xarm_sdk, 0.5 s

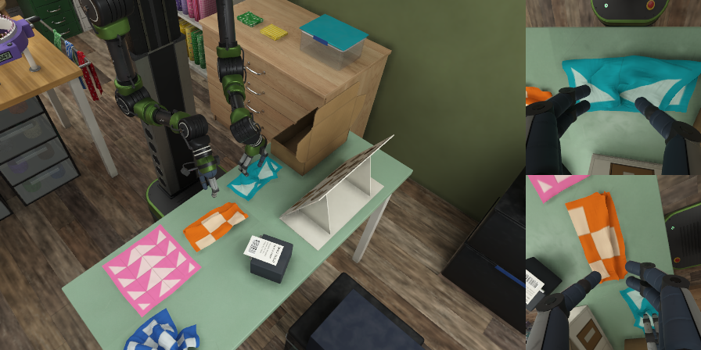R 500 -219 149, 13 -4 -99, -96 25 -13, 32, tips 0 -25 146, 12 24 147, -12 24 147. L 475 4 68, -1 -13 -99, 5 99 -13, 59, tips 0 38 146, 12 -38 147, -12 -39 147. Base. Camera 1194 -672 1204, -45 46 -77, 70 72 2
right.set_servo_cartesian([499.9, -218.9, 149.2, -172.4, -0.4, -104.7])
right.set_gripper_position(215)
right.move_thumb(0.0, -25.0, 145.9)
right.move_index(11.5, 23.9, 146.9)
right.move_middle(-11.5, 24.0, 146.5)
left.set_servo_cartesian([475.5, 4.1, 68.2, -172.4, 0.0, 176.8])
left.set_gripper_position(398)
left.move_thumb(0.0, 37.9, 145.5)
left.move_index(11.5, -38.0, 146.5)
left.move_middle(-11.5, -38.6, 146.6)
base.move(0.0, 0.0, 0.0)

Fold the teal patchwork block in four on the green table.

right.set_servo_cartesian([505.1, -175.8, 133.4, -174.1, -0.4, -101.1])
right.set_gripper_position(195)
right.move_thumb(0.0, -24.0, 145.9)
right.move_index(11.5, 22.9, 146.9)
right.move_middle(-11.5, 23.0, 146.5)
left.set_servo_cartesian([485.5, 31.4, 71.2, -174.1, 0.8, 158.7])
left.set_gripper_position(323)
left.move_thumb(0.0, 32.4, 145.4)
left.move_index(11.5, -31.4, 146.3)
left.move_middle(-11.5, -32.0, 146.4)
base.move(0.0, 0.1, 0.0)
